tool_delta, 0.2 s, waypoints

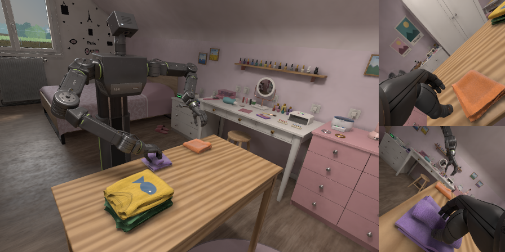R -137 552 887, 25 94 22, 70 -33 63, 30, tips 13 18 104, 18 61 106, 3 60 105, -11 58 102, -24 61 93. L 102 465 1181, 16 97 -18, -64 24 73, 35, tips 13 -16 104, 17 -63 105, 3 -63 105, -10 -63 102, -23 -64 91. Base. Camera 1387, 3 37 93, 100 -8 0

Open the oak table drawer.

R500494498511500500503t500499500i500501499m500502500r500505499l501503499 L500500500t500500500i501500500m500500500r500500500l500499500 B500500500
